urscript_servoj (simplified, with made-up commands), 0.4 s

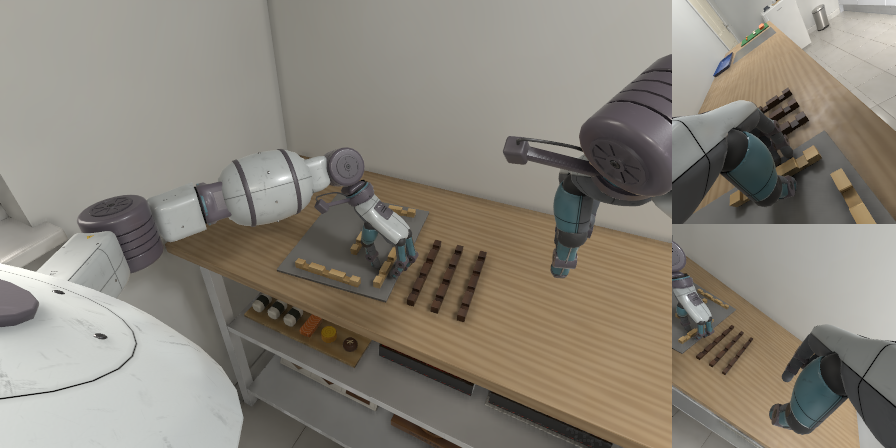R joints 121 62 -57 124 -104 98 -123, 631 -251 334, 0 0 -100, 100 0 0, 23, tips 21 28 153, 22 88 155, 9 54 92. L joints 111 32 -82 73 111 -67 -56, 835 61 31, 0 1 -100, 1 100 1, 28, tips 21 -34 153, 34 -82 155, 9 -82 154. Torso joints 388. Base. Camera 129 -189 710, 71 37 -60, 43 -90 -6
right: servoj([2.1047, 1.0798, -0.9987, 2.1703, -1.8184, 1.7171, -2.1515])
right: rq_move(206)
right: set_thumb([0.021, 0.028, 0.153])
right: set_index([0.022, 0.088, 0.155])
right: set_middle([0.009, 0.054, 0.092])
left: servoj([1.9331, 0.5595, -1.4365, 1.2809, 1.9290, -1.1755, -0.9793])
left: rq_move(195)
left: set_thumb([0.021, -0.034, 0.153])
left: set_index([0.034, -0.082, 0.155])
left: set_middle([0.009, -0.082, 0.154])
set_torso([0.388])
set_base([0.000, 0.000, 0.0000])

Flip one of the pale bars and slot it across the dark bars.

right: servoj([2.0314, 1.0376, -0.9891, 2.0684, -1.7940, 1.6171, -2.0729])
right: set_thumb([0.022, 0.028, 0.153])
right: set_index([0.022, 0.088, 0.154])
right: set_middle([0.009, 0.055, 0.093])
left: servoj([1.9298, 0.5601, -1.4360, 1.2818, 1.9273, -1.1736, -0.9801])
left: rq_move(239)
left: set_thumb([0.021, -0.044, 0.153])
left: set_index([0.034, -0.073, 0.155])
left: set_middle([0.009, -0.072, 0.154])
set_base([0.000, 0.000, -0.0001])
